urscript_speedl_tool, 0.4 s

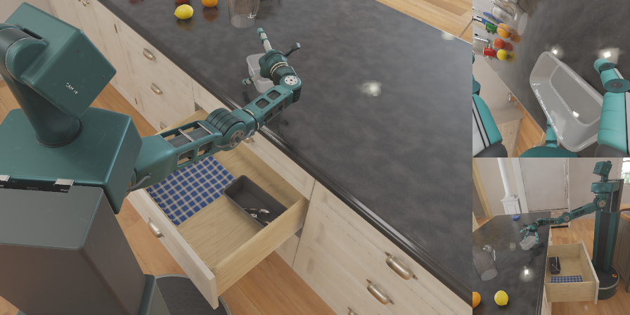R 91 790 1074, -22 59 78, 16 81 -57, 148, tips 0 -116 132, 73 42 152, -72 42 152. Camera 1295, 0 77 64, 100 1 0

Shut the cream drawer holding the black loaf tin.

speedl(in_tool([-0.002, -0.039, -0.123, 0.00, 0.00, 0.00]), a=5)
rq_move(43)
set_thumb([0.000, 0.108, 0.053])
set_index([-0.036, -0.021, 0.001])
set_middle([0.037, -0.022, 0.001])
